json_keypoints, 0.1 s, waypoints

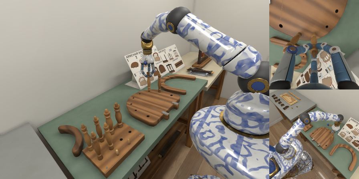R 624 -181 166, 1 1 -100, 100 -5 0, 13, tips 0 -14 146, 12 7 146, -13 7 146. Base. Camera 85 533 537, 61 -64 -47, -75 -65 -9
{"arm": {"points": [623.3, -182.2, 285.6, 607.6, -180.7, 165.5, 640.2, -182.3, 165.7], "thumb": [0.0, -14.3, 145.7], "index": [12.2, 6.7, 146.1], "middle": [-12.9, 7.1, 145.9]}, "base": [0.0, 0.0, 0.000]}

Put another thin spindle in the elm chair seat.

{"arm": {"points": [624.1, -181.8, 272.8, 613.7, -180.8, 152.8, 634.7, -182.1, 152.8], "thumb": [0.0, -5.2, 140.9], "index": [-0.3, 0.6, 139.7], "middle": [-0.9, -0.2, 138.8]}, "base": [0.0, 0.3, 0.000]}
